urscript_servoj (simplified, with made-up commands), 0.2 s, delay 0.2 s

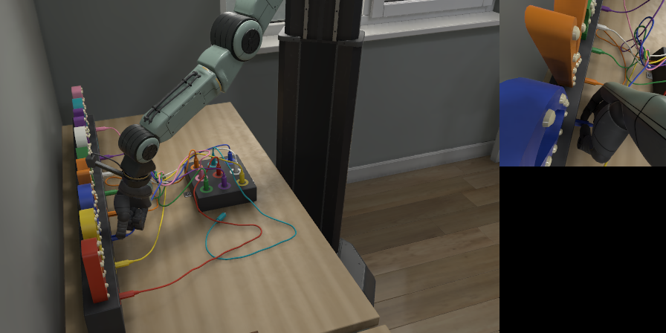R joints 31 39 27 -11 -59 142, 623 -362 47, 60 -4 -80, -77 -29 -57, 0, tips 16 43 128, 24 67 131, 8 54 76, -14 51 68. Torso joints 826. Base. Camera 1432 187 840, -82 -22 -53, -26 97 -1
servoj([0.5458, 0.6773, 0.4737, -0.1898, -1.0374, 2.4729])
rq_move(255)
set_thumb([0.016, 0.043, 0.128])
set_index([0.024, 0.067, 0.131])
set_middle([0.008, 0.054, 0.076])
set_ring([-0.014, 0.051, 0.068])
set_torso([0.826])
set_base([0.000, 0.000, 0.0000])

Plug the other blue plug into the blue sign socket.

servoj([0.5460, 0.6448, 0.5542, -0.1816, -1.0791, 2.4580])
rq_move(230)
set_thumb([0.023, 0.035, 0.129])
set_index([0.023, 0.079, 0.130])
set_middle([0.008, 0.052, 0.089])
set_ring([-0.014, 0.048, 0.080])
set_base([0.000, 0.000, -0.0007])
